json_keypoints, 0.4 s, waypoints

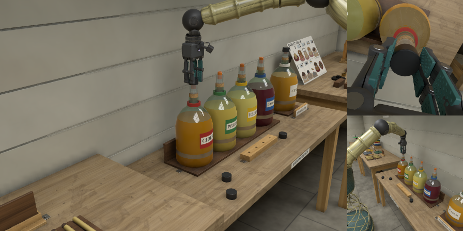R 839 100 392, 1 1 -100, -9 100 1, 37. Base. Camera -132 1107 770, 69 -63 -36, -68 -73 -3
{"arm": {"points": [838.1, 99.3, 512.4, 841.3, 71.7, 392.2, 836.3, 128.9, 392.6]}, "base": [0.0, 0.0, 0.000]}

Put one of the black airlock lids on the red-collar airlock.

{"arm": {"points": [837.6, 99.2, 506.3, 840.5, 76.0, 386.1, 836.3, 124.3, 386.5]}}
